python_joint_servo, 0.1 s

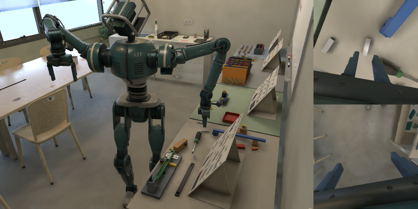R joints -20 138 37 106 -45 84 -142, 389 -254 483, 0 0 -100, 0 100 0, 110. L joints 44 113 -124 126 -148 23 144, 47 453 64, 0 0 -100, 99 11 0, 31. Torso joints 492. Base. Camera 1439 435 925, -87 -18 -46, -19 98 -3
right.servo_j([-0.341, 2.410, 0.637, 1.858, -0.786, 1.473, -2.477])
right.gripper.move(0.110)
left.servo_j([0.766, 1.964, -2.156, 2.206, -2.579, 0.407, 2.507])
left.gripper.move(0.031)
torso.move(0.492)
base.move(0.000, 0.000, 0.000)

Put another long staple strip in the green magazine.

right.servo_j([-0.340, 2.408, 0.636, 1.859, -0.787, 1.473, -2.477])
left.servo_j([0.788, 1.948, -2.189, 2.180, -2.589, 0.396, 2.532])
